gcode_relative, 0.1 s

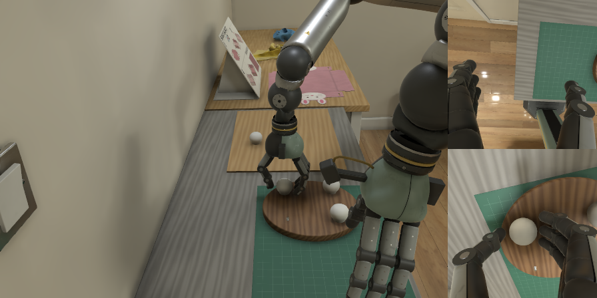R 580 -110 47, 1 1 -100, -99 13 -1, 50, tips 0 -35 145, 23 33 146, 0 33 147, -23 32 147. L 485 345 221, 26 -1 -97, 0 -100 1, 126, tips 0 76 145, 23 -74 147, 0 -74 147, -23 -74 147. Base. Camera 599 802 617, 12 -88 -45, -99 -10 -7

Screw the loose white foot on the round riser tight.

T1 G91 G1 X0.1 Y0.4 Z-0.5 A0.0 B0.4 C11.8 S50.0
